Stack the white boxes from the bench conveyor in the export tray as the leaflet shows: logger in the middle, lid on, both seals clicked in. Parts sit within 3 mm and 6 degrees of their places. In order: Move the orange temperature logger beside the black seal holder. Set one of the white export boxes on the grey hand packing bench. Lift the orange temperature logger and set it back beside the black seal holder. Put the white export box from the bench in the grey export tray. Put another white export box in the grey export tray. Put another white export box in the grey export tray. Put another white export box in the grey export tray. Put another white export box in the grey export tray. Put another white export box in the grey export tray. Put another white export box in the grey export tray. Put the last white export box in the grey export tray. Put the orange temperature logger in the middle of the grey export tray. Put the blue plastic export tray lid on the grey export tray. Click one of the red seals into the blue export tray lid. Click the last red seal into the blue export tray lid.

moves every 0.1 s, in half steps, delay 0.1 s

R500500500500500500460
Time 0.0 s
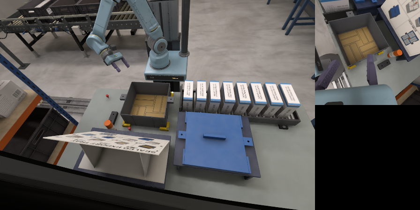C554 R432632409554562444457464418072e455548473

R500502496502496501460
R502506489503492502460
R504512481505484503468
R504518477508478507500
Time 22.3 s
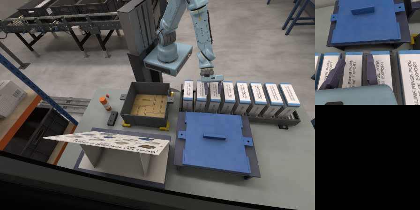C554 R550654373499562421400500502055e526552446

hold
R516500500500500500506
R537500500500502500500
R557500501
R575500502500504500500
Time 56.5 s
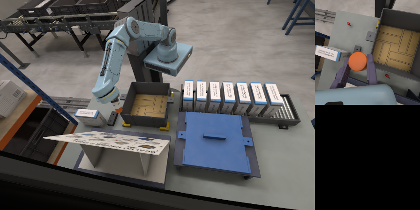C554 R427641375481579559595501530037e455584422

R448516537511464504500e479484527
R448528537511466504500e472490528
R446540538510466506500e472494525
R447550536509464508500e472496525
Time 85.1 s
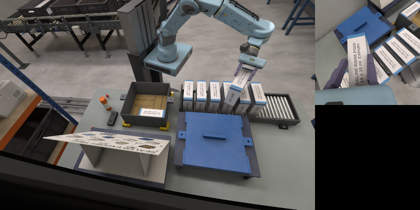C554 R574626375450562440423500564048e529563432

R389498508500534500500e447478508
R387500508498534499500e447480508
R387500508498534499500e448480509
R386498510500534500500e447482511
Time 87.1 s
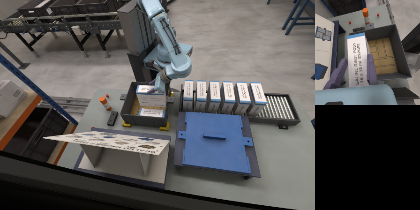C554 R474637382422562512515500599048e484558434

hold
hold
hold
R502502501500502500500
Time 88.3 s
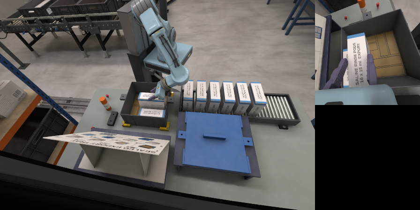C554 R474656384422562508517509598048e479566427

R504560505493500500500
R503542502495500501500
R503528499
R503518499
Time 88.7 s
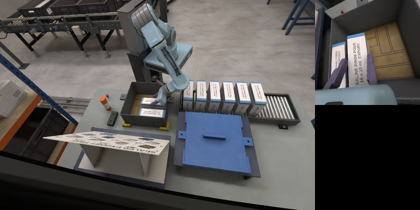C554 R475669385421561505517514598048e479573420

R500510500e492510493
R500502500
hold
hold
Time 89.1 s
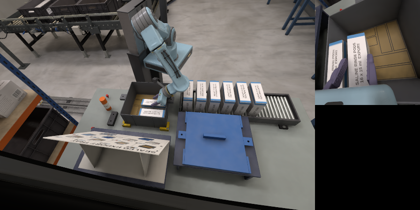C554 R475671385421561505517514598048e478576418

R500500500500500500510
R500500500500500500506
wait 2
R500498500
R500484500
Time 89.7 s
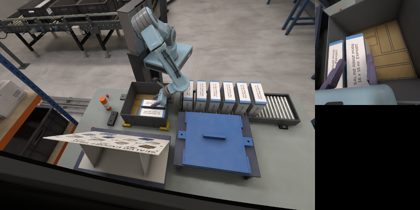C554 R475671385421561505517514598054e478576418

R504468500500498500500
R526462499500490500500
R550464497502482501500
R575468495503474499500e541478510
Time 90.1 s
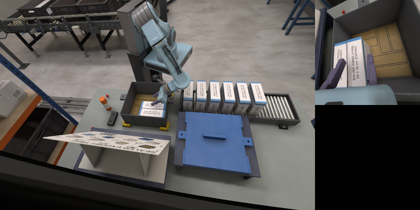C554 R477665385421562503514514598054e480571421

R594470494503468499500e549482507
R602472495503464502500e558484508
R607474495503464502500e560486507
R606474497502464501500e559486509
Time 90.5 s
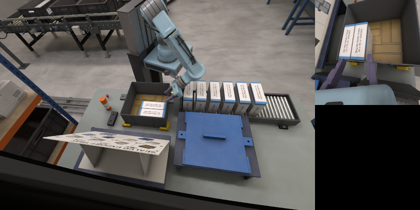C554 R493659384422561489495512599054e491567423

R607474495502464501500e559488509
R607474495503464502500e557490510
R608474493503462502500e556492511
R611474495503462502500e555494513
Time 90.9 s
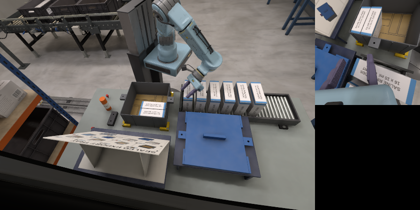C554 R520653383428561467465509593054e504564425

R609476496503464502500e553496512
R607476495502464501500e551496511
R611474495502462501500e549498512
R611474495501462503500e549502512
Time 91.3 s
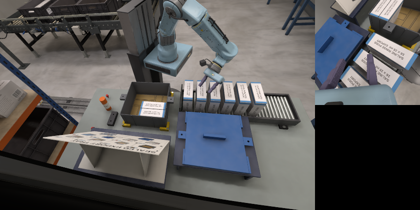C554 R544647382439561449440507580054e516563427

R610474494501462503500e547504511
R609476496502464504500e545504510
R610476497501464503500e543508509
R612476498501462503500e542510508
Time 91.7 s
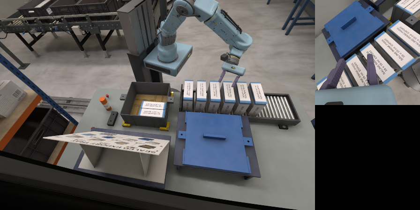C554 R568641381454560435420504560054e526564430

R609474499501462503500e539510509
R608474498501464503500e540512507
R603476497501466503500e536514505
R586480499500472500500
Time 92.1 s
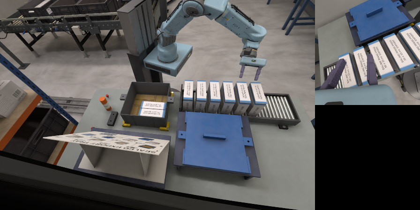C554 R592635381472560425407501536054e536567432

R565484499500478500500
R545490498500484500500
R528496500500490500500
R512498500
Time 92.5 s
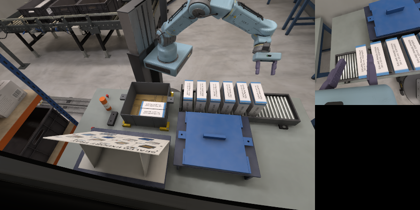C554 R608632381485560421402500519054e541569433

R503498499500498500500
hold
hold
R500504500
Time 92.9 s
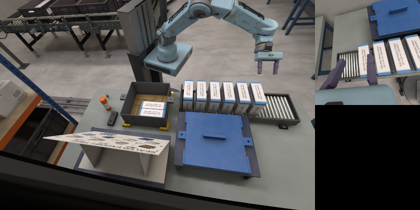C554 R609632381487560421401500517054e542569433

R500516500e499518497
R500532500e499536497
R498546499e499546497
R498552499e502546497
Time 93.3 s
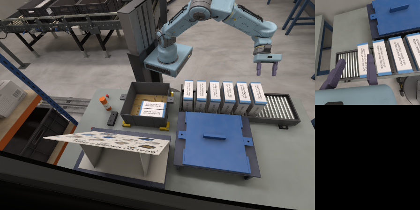C554 R609635381487560421401500517054e542573432

R500548500e503542499
R500542500e502540501
R500540500e500542500
R500540500e500542500
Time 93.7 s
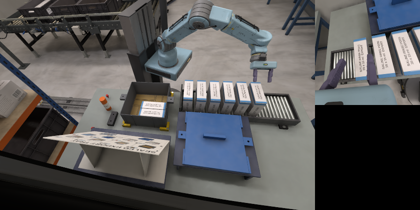C554 R609646381487560421401500517054e542583432

R500538500e499540502
R500526500e498534503
hold
hold
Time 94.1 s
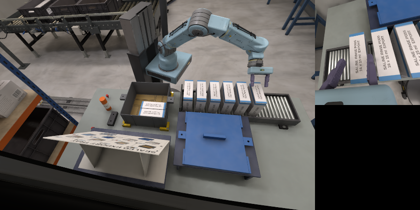C554 R609654381487560421401500517054e542591432

hold
hold
hold
R501510494500500500507
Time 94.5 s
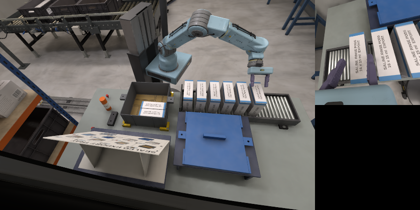C554 R609654381487560421401500517054e541591432

R501518487
R500524479
R501522478
R501518482
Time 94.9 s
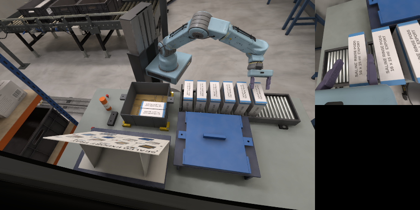C554 R609656379487560421401500517061e542593431

R502510489
hold
hold
hold
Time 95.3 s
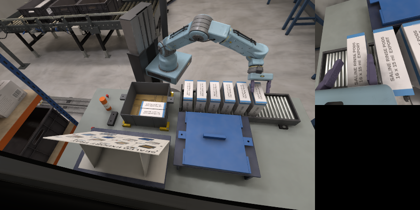C554 R609659376487560421401500517061e543595429

R500500500500502500460
R500500500500502500460
R500502500500500500460
R500502500500500500460
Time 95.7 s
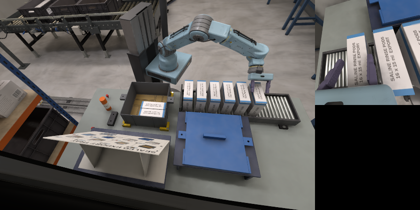C554 R610659376486560421402500518053e543596429

R500502500500500500490
R500502500500500500490
R500498500500500500490
R500484500
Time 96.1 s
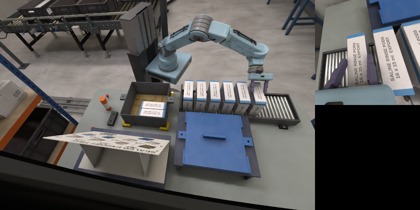C554 R609659376486560421402500518048e543596429

R500466500
R498440499e486478513
R497422501e481472517
R491406499498500499500e478464526
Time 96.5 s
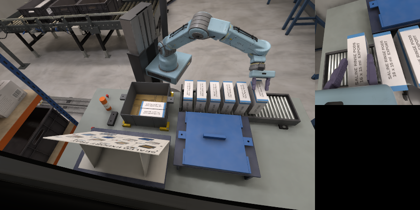C554 R609652376486560421402500517048e542593431

R488398500e477460531
R482408499
R471424497
R448454498
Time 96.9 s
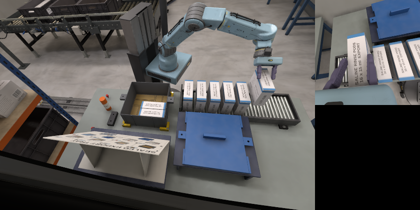C554 R607632376486559421401500517048e537585437

R425476498
R407492497e422464515
R398496496e416464518
R392500495e418464529
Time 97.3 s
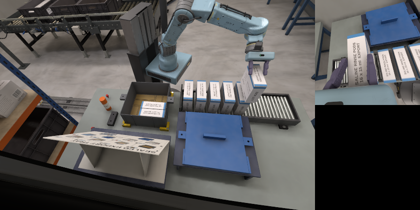C554 R592625375486559420401500517048e523576441

R391498497e422464538
R393500498e427466546
R393498498e433470551
R391498497
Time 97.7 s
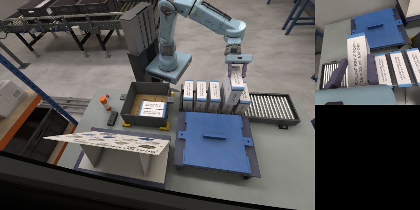C554 R568626374486559420401500517048e506569449

R391498497
R395500497
R393500498e467478564
R393498498501500498500
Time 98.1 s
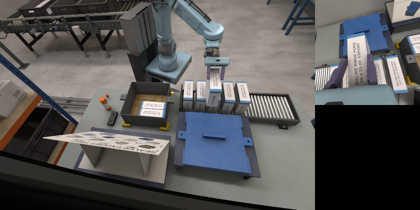C554 R544626373486559420401500517048e495563463

R394498496
R391498497
R391500497
R394504496
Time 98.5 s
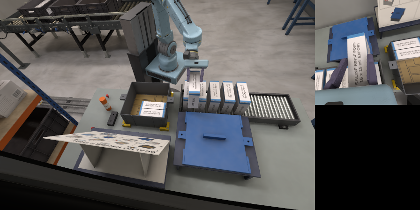C554 R521626372487559421401500516048e493559477

R398510496
R404526498e474502501
R415538499
R429540498
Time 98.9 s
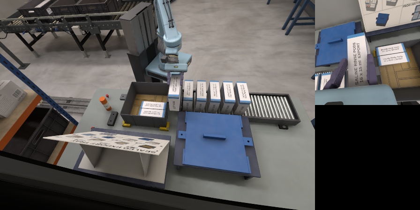C554 R498629371486559420401500517048e491558481

R450532499
R465522501
R479512500
R491504499
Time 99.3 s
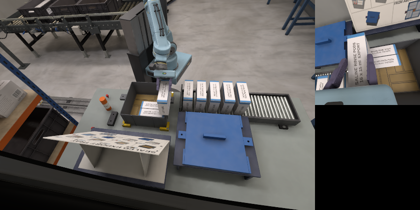C554 R486636371486559421401500517048e482560478

R497500501
hold
hold
B499500500
